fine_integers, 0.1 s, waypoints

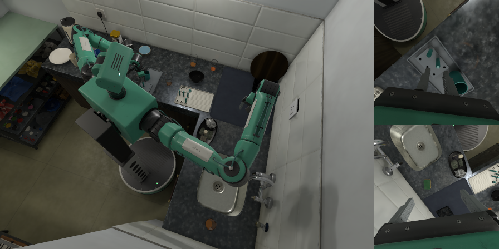R 426 -545 1363, 0 0 -100, 0 100 0, 110. L 415 310 961, 1 -1 -100, 47 88 -1, 30. Base. Camera -169 -551 2223, 35 23 -91, 62 -79 4
42638,-54541,136318,-17,-31408,-10,11000,41521,31038,96112,7506,30397,-192,2991,0,0,0

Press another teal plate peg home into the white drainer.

42779,-54635,136248,-15,-31411,-8,11000,41438,31442,95266,7526,30406,-96,2991,-11,-75,-8
